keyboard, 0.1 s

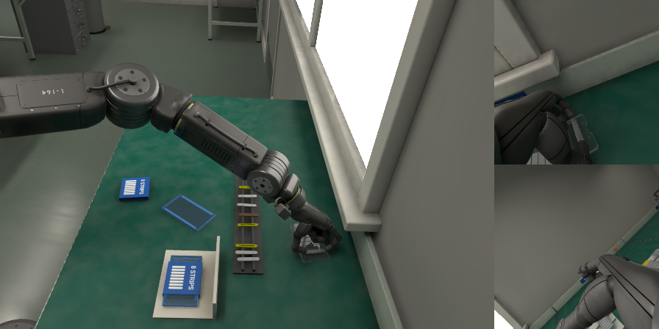R -419 309 11, 71 10 70, 71 -8 -70, 81, tips 13 -10 103, 18 89 104, 3 90 105, -11 90 102, -24 88 86. L 173 620 521, 5 94 -34, -99 0 -17, 25, tips 13 -14 90, 13 -66 92, 5 -36 58, -8 -35 51, -18 -33 47. Base. Camera 630, 3 61 79, 100 -5 0

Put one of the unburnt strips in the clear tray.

L> f1 s1 x4
